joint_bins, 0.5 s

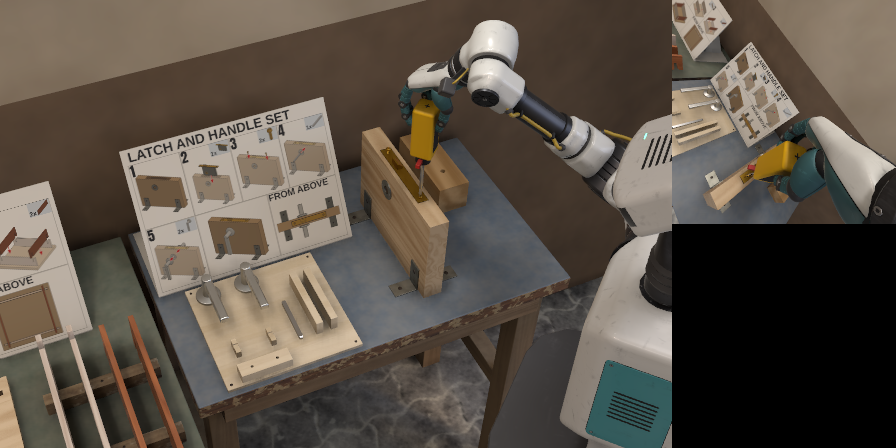R joints 27 55 118 48 -99 31, 467 -424 380, 1 0 -100, 98 -20 1, 35, tips 9 22 123, 25 70 125, 8 73 125, -11 43 56, -22 42 51. Torso joints 401. Base. Camera 5 871 1498, 31 -63 -71, -90 -44 0

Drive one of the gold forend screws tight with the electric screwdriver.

131 129 129 130 127 128 51 133 130 127 127 130 129 128 127 128 128 128 128 128 128 128 128 128 128 128
